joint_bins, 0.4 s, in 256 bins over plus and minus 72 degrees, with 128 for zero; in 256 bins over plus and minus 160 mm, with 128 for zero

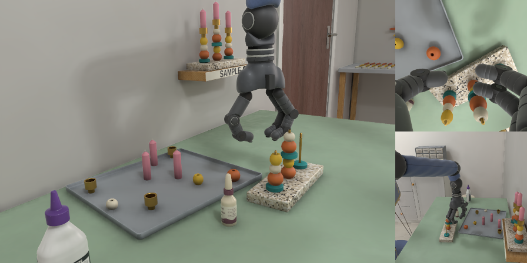R joints 122 54 -127 119 -73 11 -73, 649 -368 102, -2 0 -100, -73 -69 1, 39, tips 0 -32 158, 15 30 160, -15 29 160. Torso joints 474. Base. Camera 461 391 343, 40 -87 -27, -91 -41 -4

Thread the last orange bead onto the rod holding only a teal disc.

118 118 127 118 137 125 111 65 128 128 128 128 128 128 128 128 128 128 128 128 128
